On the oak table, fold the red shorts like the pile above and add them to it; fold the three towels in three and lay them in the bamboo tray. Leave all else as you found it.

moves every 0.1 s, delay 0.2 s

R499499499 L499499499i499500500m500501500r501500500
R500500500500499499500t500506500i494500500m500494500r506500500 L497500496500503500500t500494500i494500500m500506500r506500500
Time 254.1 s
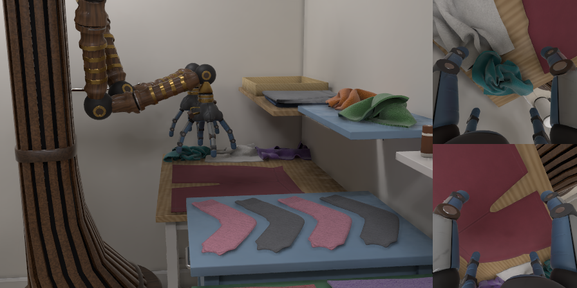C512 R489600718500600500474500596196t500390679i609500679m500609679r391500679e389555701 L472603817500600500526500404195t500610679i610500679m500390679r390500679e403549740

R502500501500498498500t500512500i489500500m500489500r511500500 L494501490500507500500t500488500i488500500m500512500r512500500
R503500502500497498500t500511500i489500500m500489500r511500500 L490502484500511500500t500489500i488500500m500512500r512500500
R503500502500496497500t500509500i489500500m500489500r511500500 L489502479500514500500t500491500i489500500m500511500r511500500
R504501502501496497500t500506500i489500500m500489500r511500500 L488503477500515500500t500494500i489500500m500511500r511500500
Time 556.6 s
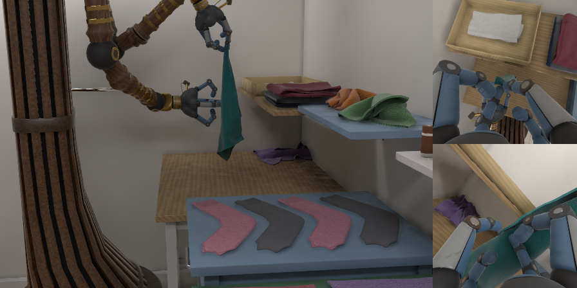C512 R504563771598505520520500402030t500478675i534500632m500527679r466500633e403508673 L508504758547585524581469451001t500507677i534500632m503486680r466500632e392504759

hold
Rt500499501
Rt500498502
Rt500497503
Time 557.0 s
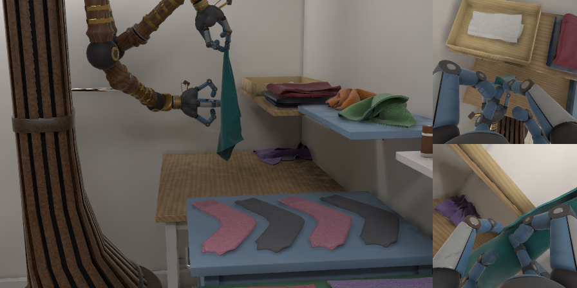C512 R504563771598505520520500402028t500480672i534500632m500527679r466500633e403508673 L508504758547585524581469451001t500507677i534500632m503486680r466500632e392504759

Rt500499501
Rt500502498
hold
hold
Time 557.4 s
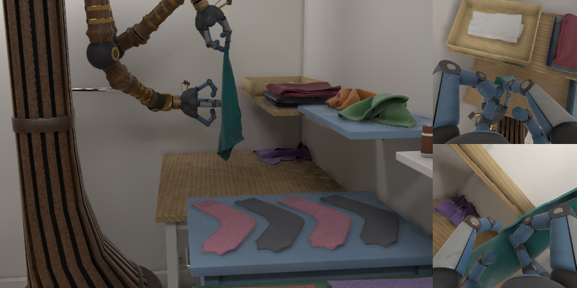C512 R504563771598505520520500402030t500477675i534500632m500527679r466500633e403508673 L508504758547585524581469451001t500507677i534500632m503486680r466500632e392504759

hold
Rt500499501
Rt500498502
R499498499t500497502
R499496500t500499501
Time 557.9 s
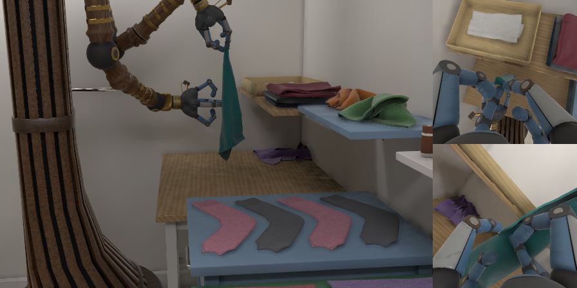C512 R504563771598505520520500402029t500479674i534500632m500527679r466500633e403508673 L508504758547585524581469451001t500507677i534500632m503486680r466500632e392504759

R499494501t500502498
R499491501
R499490501
R498490501
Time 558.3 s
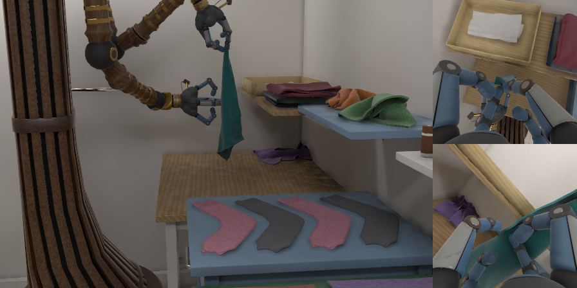C512 R505561772598505520520500402028t500480673i534500632m500527679r466500633e400508673 L508504758547585524581469451001t500507677i534500632m503486680r466500632e392504759

R499490501t500499501
R499493501t500498502
R499497501t500498503
R500501501t500499501
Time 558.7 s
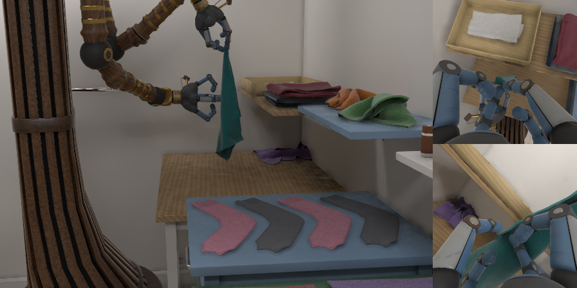C512 R505558772598506520520500402029t500479674i534500632m500527679r466500633e397508673 L508504758547585524581469451001t500507677i534500632m503486680r466500632e392504759

R500504501t500502498
R500507501
R500508500
R499508501
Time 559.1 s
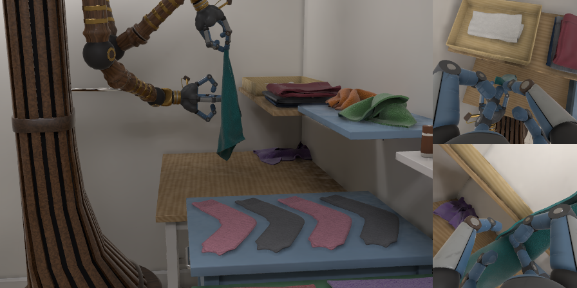C512 R505559773598505520520500402028t500480673i534500632m500527679r466500633e402508673 L508504758547585524581469451001t500507677i534500632m503486680r466500632e392504759

R499507500t500499501
R500505500t500498502
R499503500t500497502
hold
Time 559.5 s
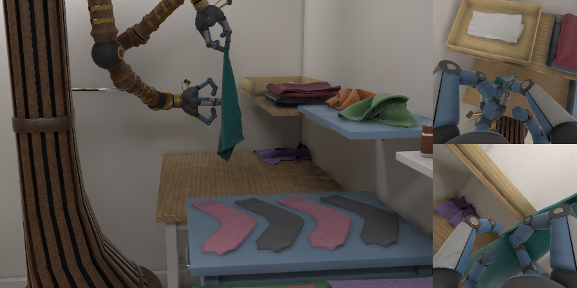C512 R505563773598505520520500402028t500479674i534500632m500527679r466500633e408508673 L508504757547585524581469451001t500507677i534500632m503486680r466500632e392504759

Rt500502498
hold
hold
hold
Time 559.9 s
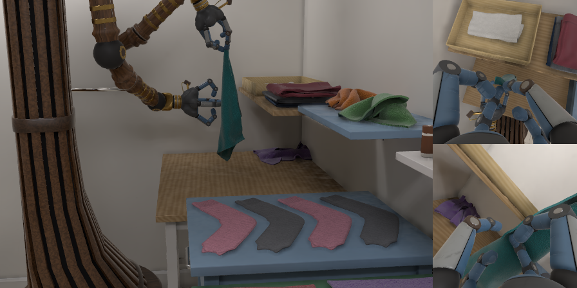C512 R505563773598505520520500402028t500480673i534500632m500527679r466500633e408508673 L508504757547585524581469451001t500507677i534500632m503486680r466500632e392504759

Rt500499501
Rt500498502
Rt500497503
Rt500498501
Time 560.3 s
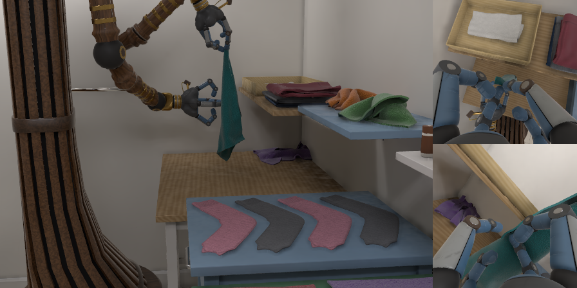C512 R505563773598506520520500402028t500479674i534500632m500527679r466500633e408508673 L508504758547585524581469451001t500507677i534500632m503486680r466500632e392504759

Rt500502498
hold
hold
R499497500
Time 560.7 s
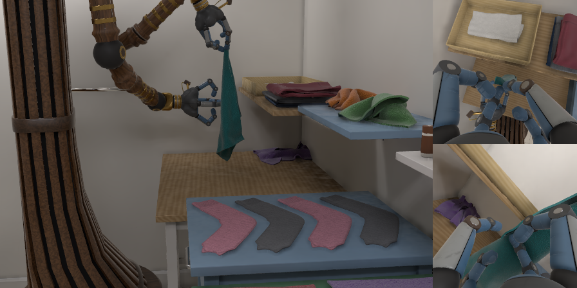C512 R505563773598505520520500402028t500480673i534500632m500527679r466500633e408508673 L508504758547585524581469451001t500507677i534500632m503486680r466500632e392504759

R499493500t500499501
R499490499t500498502
R499488499t500497502
R500488499
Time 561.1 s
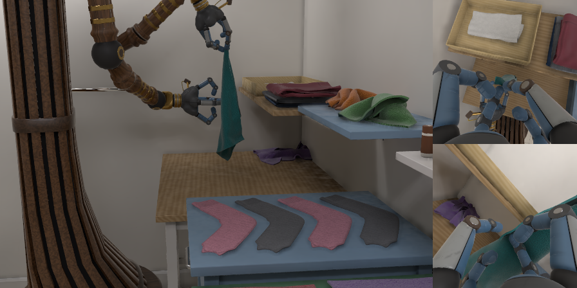C512 R505561773598506520520500402029t500479674i534500632m500527679r466500633e405508673 L508504758547585524581469451001t500507677i534500632m503486680r466500632e392504759

R500491500t500502498
R501497500
R501501502
R502505503
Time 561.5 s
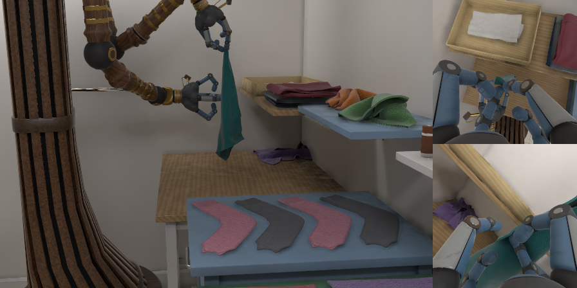C512 R506557774598506520520500402028t500480673i534500632m500527679r466500633e401508673 L508504758547585524581469451001t500507677i534500632m503486680r466500632e392504759

R504507504t500499501e533498500
R504509505t500498502e536497502
R504509504t500497502e533495506
R503508505t500499501
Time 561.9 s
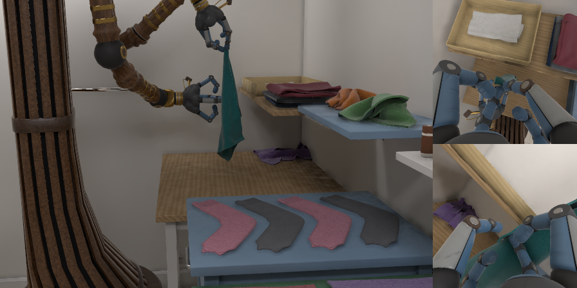C512 R508561775598505520520500402029t500479674i534500632m500527679r466500633e413507673 L508504758547585524581469451001t500507677i534500632m503486680r466500632e392504759

R503507505t500502498
R502505504
R501502502
R500501501
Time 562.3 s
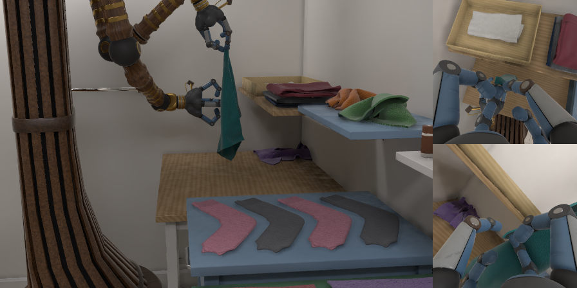C512 R509564778598505520520500402028t500480673i534500632m500527679r466500633e422505677 L508504758547585524581469451001t500507677i534500632m503486680r466500632e391504759

Rt500499501
Rt500498502
Rt500497503
Rt500499501
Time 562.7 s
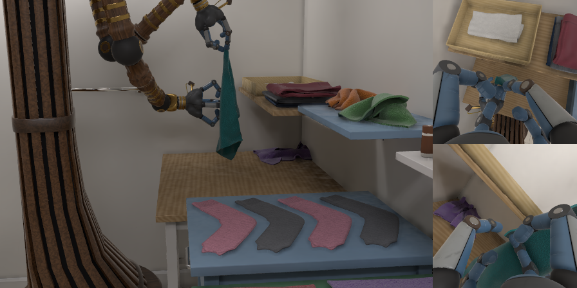C512 R509565778598505520520500402029t500479674i534500632m500527679r466500633e423505678 L508504758547585524581469451001t500507677i534500632m503486680r466500632e391504759

Rt500502498
hold
hold
hold
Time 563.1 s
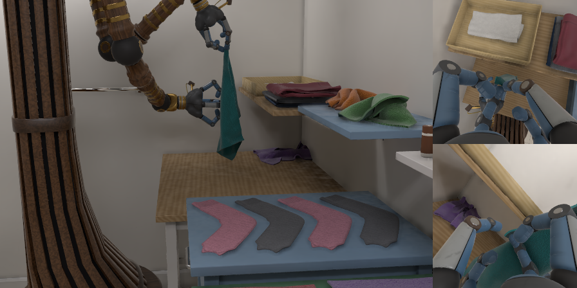C512 R509565778598505520520500402028t500480673i534500632m500527679r466500633e423505678 L508504758547585524581469451001t500507677i534500632m503486680r466500632e391504759

R499499499t500499501
Rt500498502
Rt500497502
Rt500499501
Rt500502498
hold
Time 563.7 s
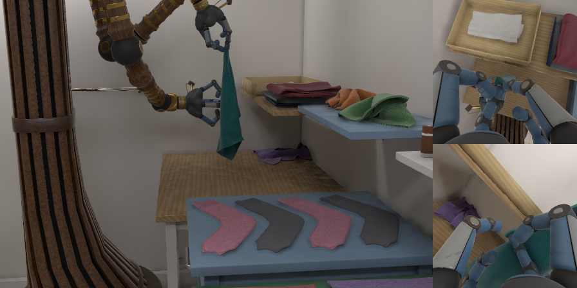C512 R509565778598505520520500402030t500478674i534500632m500527679r466500633e423505678 L508504758547585524581469451001t500507677i534500632m503486680r466500632e391504759

hold
hold
Rt500499501
Rt500498502
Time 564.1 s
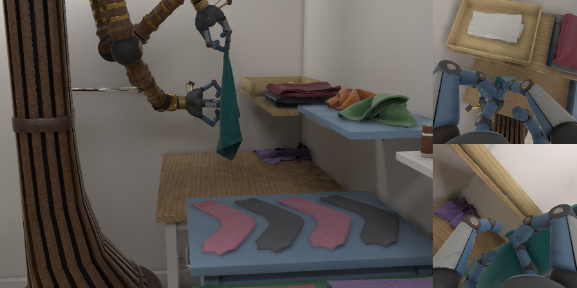C512 R509565778598505520520500402028t500480672i534500632m500527679r466500633e423505678 L508504758547585524581469451001t500507677i534500632m503486680r466500632e391504759

Rt500497503
Rt500499501
Rt500502498
hold
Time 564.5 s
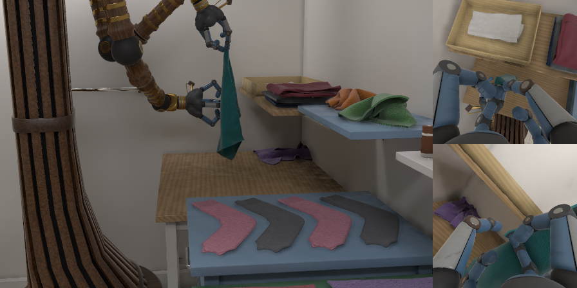C512 R509565778598505520520500402030t500477675i534500632m500527679r466500633e423505678 L508504758547585524581469451001t500507677i534500632m503486680r466500632e391504759

R499495500
R499490499
R500488499t500499501
R500488499t500498502
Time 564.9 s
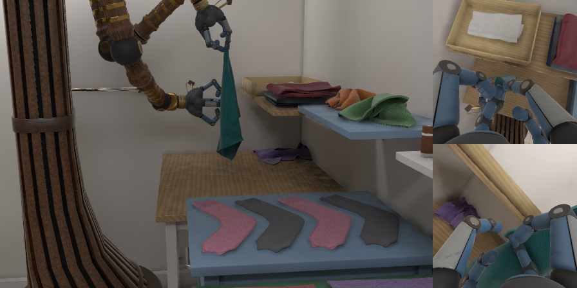C512 R510563778598506520520500402028t500480673i534500632m500527679r466500633e421505676 L508504758547585524581469451001t500507677i534500632m503486680r466500632e391504759

R501493499t500497502
R501500499t500499501
R503503499t500502498
R504505498
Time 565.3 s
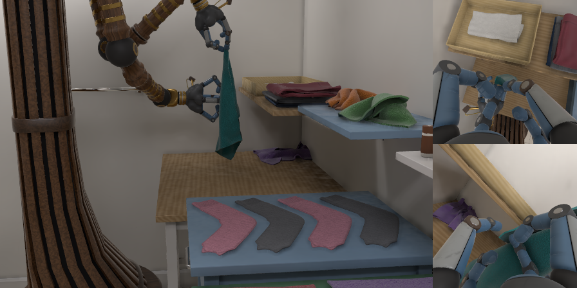C512 R510560778598506520520500402030t500478675i534500632m500527679r466500633e419506675 L508504757547585524581469451001t500507677i534500632m503486680r466500632e391504759

R504506498
R503506499
R502505499t500499501
R501503499t500498502
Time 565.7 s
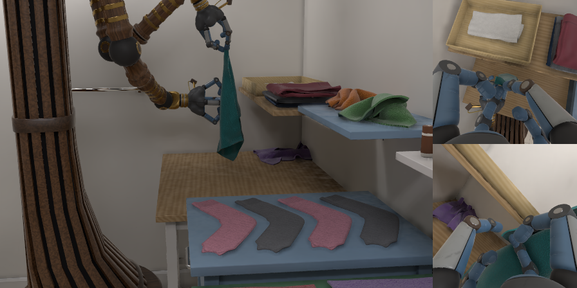C512 R513563777598505520520500402028t500480672i534500632m500527679r466500633e422505676 L508504758547585524581469451001t500507677i534500632m503486680r466500632e391504759

Rt500498502
R500500499
Rt500502498
hold
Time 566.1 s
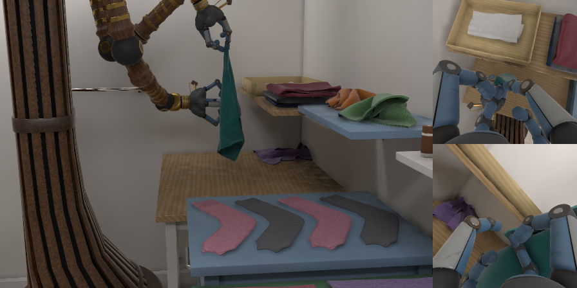C512 R513564777598505520520500402030t500478675i534500632m500527679r466500633e423505677 L508504758547585524581469451001t500507677i534500632m503486680r466500632e391504759

hold
hold
Rt500499501
Rt500498502
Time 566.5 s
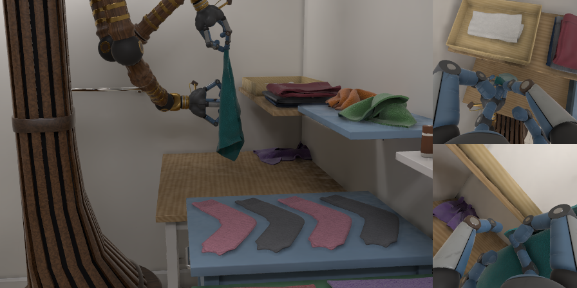C512 R513564777598505520520500402028t500480673i534500632m500527679r466500633e423505677 L508504758547585524581469451001t500507677i534500632m503486680r466500632e391504759

Rt500497503
Rt500498501
Rt500502498
hold
hold
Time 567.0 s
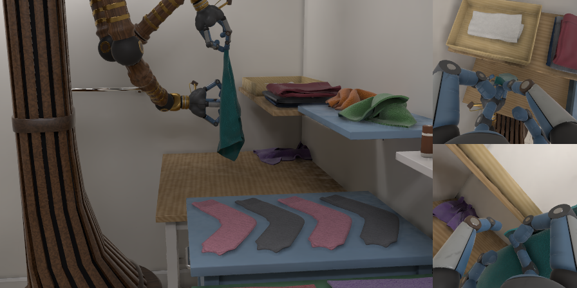C512 R513564777598505520520500402030t500478674i534500632m500527679r466500633e423505677 L508504758547585524581469451001t500507677i534500632m503486680r466500632e391504759

Rt500507500m500493500
Rt500506504
Rt500506504
Rt500506503m500493500
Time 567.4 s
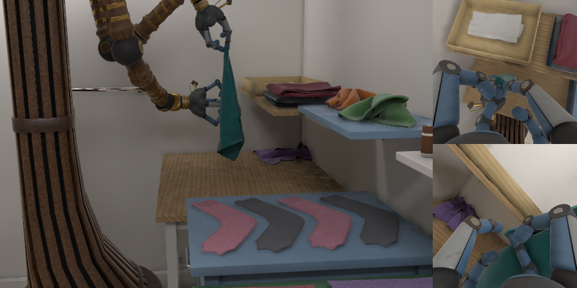C512 R513564777598505520520500402022t500483673i534500632m500525679r466500633e423505677 L508504758547585524581469451001t500507677i534500632m503486680r466500632e391504759

Rt500509499m500493500
Rt500508498m500493499
Rm500492498
Rt500503499m500491497
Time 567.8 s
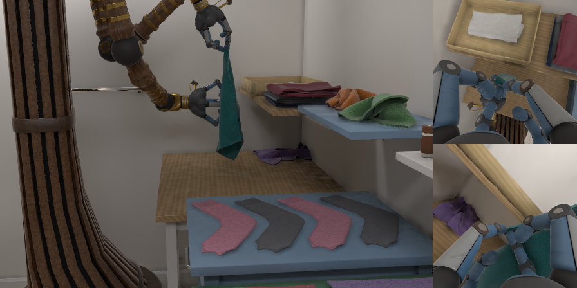C512 R513564777598505520520500402002t500494676i534500632m500515679r466500633e423505677 L508504758547585524581469451001t500507677i534500632m503486680r466500632e391504759

Rm500492497
hold
hold
hold
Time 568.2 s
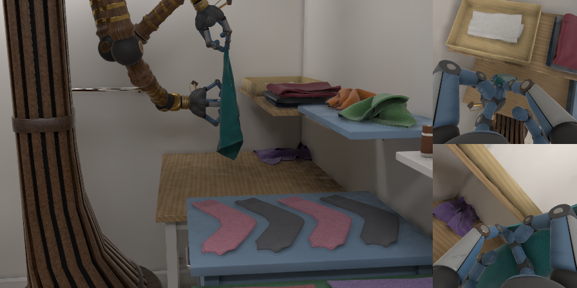C512 R513564777598505520520500402000t500495676i534500632m500511678r466500633e423505677 L508504758547585524581469451001t500507677i534500632m503486680r466500632e391504759

hold
hold
hold
hold
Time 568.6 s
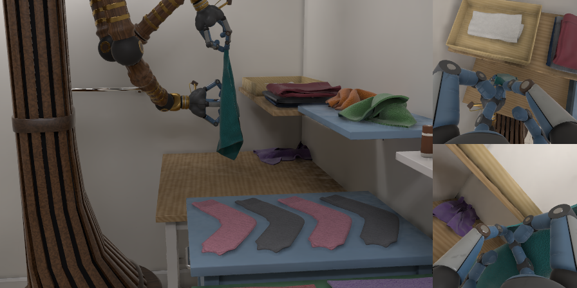C512 R513564777598505520520500402000t500495676i534500632m500511678r466500633e423505677 L508504758547585524581469451001t500507677i534500632m503486680r466500632e391504759

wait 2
Rt500490502m500507501
Rt500488503
Rt500488503
Rt500488502m500507500
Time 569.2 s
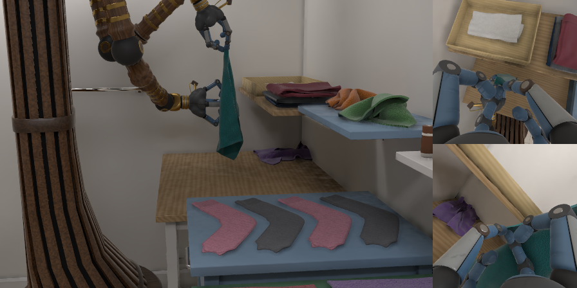C512 R513564777598505520520500402008t500487677i534500632m500514679r466500633e423505677 L508504758547585524581469451001t500507677i534500632m503486680r466500632e391504759

Rt500488501m500507500
Rt500492500m500507500
Rt500499498m500507500
Rt500503497m500505500
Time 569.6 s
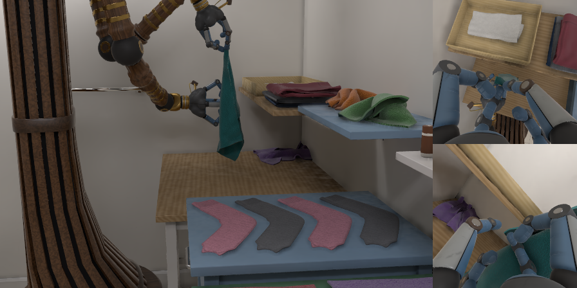C512 R513564777598505520520500402029t500473679i534500632m500522679r466500633e423505677 L508504758547585524581469451001t500507677i534500632m503486680r466500632e391504759

hold
Rt500501499
Rm500501500
Rt500499501
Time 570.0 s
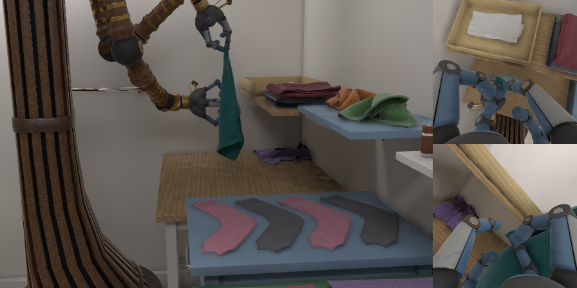C512 R513564777598505520520500402031t500476676i534500632m500527679r466500633e423505677 L508504758547585524581469451001t500507677i534500632m503486680r466500632e391504759

hold
hold
R499497499500501500500 L499497499500499499500
R499494499500502500500 L499496498
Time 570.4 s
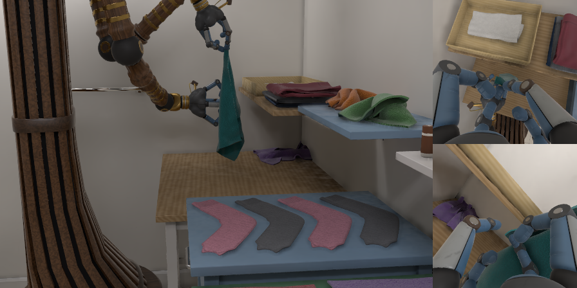C512 R513564777598505520520500402032t500475677i534500632m500527679r466500633e423505677 L508504758547585524581469451001t500507677i534500632m503486680r466500632e391504759

R499493498500503500500 L499495497500498500500
R499493497500504500500 L499494496500497500500
R498492498500504500500 L499493496500497499500
R499491498500505499500 L499493497500497499500
